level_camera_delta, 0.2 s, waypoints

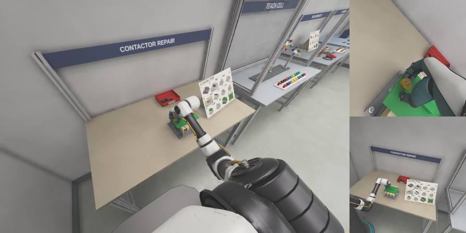R 4 593 537, 1 100 -1, -72 2 70, 29, tips 15 25 124, 24 69 125, 6 69 125, -10 40 60, -21 39 54. Base. Head -32 46. Camera 709, 0 72 69, 100 0 0

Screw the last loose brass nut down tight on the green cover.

R500498500500442502501t500500500i500499500m500501500r500500502l500500501 B500500500
